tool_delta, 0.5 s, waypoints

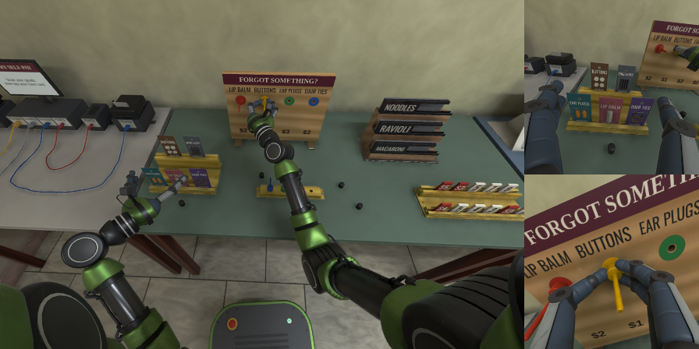R 6 491 682, 9 3 100, 96 25 -10, 9, tips 0 -12 144, 12 13 145, -12 15 147. L -302 521 368, 4 17 98, 100 0 -4, 126, tips 0 75 145, 12 -74 147, -12 -74 147. Base. Head -3 54. Camera 703, 0 81 59, 100 0 0

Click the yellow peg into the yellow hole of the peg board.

R500501498500500500508t500495501i500505501m500505501 L500500501500500500500 B500500500
